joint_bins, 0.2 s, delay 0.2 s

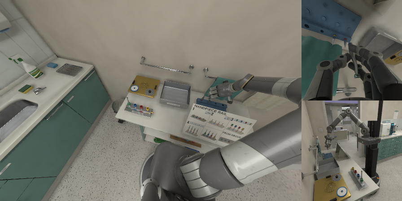R joints 51 40 38 100 -12 39 -145, 674 -138 238, 34 27 -90, -43 90 10, 10, tips 0 -14 175, 30 0 175, 0 19 179, -30 -1 175. Torso joints 845. Base. Camera 8 181 903, 54 19 -82, 33 -95 0

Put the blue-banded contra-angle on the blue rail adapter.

116 116 130 147 133 114 147 0 128 128 128 128 128 128 128 128 128 128 128 128 128 128 128 128
